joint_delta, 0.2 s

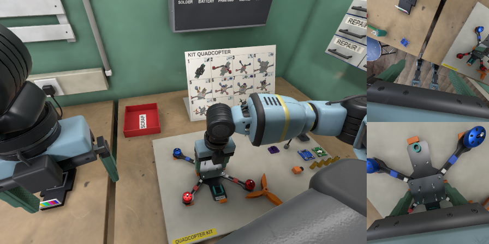R joints 91 56 -87 116 73 -82 74, 422 -257 857, 0 0 -100, -22 -97 0, 81. L joints 109 22 -65 119 -80 112 -82, 359 68 1097, 0 0 -100, 0 -100 0, 110. Torso joints 450. Base. Head -25 43. Camera 163 -35 1369, 66 -31 -68, -42 -91 0

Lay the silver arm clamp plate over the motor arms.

R496499498497496504499490 B500500500
